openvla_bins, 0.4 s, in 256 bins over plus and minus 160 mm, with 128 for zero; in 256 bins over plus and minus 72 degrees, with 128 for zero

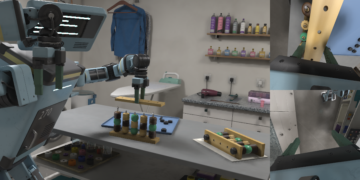R -256 -7 909, -5 99 15, 22 -14 96, 110. L 24 53 1616, -4 99 15, 42 -12 90, 61. Base. Camera 1338, 4 -99 -15

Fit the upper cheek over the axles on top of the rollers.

128 128 128 128 128 128 255 127 136 124 128 128 128 105 128 128 128
